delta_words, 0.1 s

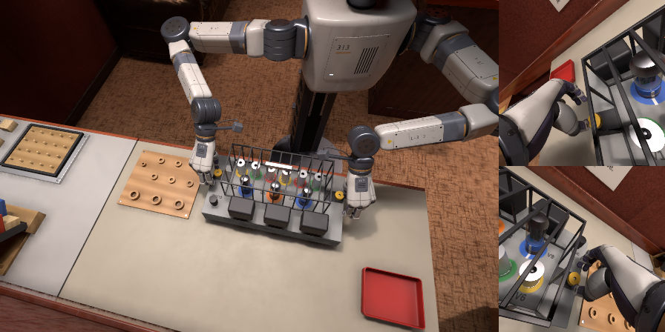R -152 771 388, 9 100 -3, -31 0 -95, 36, tips 15 22 124, 24 73 126, 6 72 125, -10 40 66, -21 39 60. L 266 771 276, 4 100 2, -3 -2 100, 37, tips 11 -20 124, 24 -72 125, 6 -73 125, -10 -40 66, -21 -39 60. Base. Camera 854, -4 88 47, 100 4 0

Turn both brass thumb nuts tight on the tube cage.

R right 1 near 5 tipaway 0 close 15t506513497i500499500m500500500r500500500l500500500 L left 12 near 12 tipaway 0 close 10t506490499m500500500l500500500 B500500500
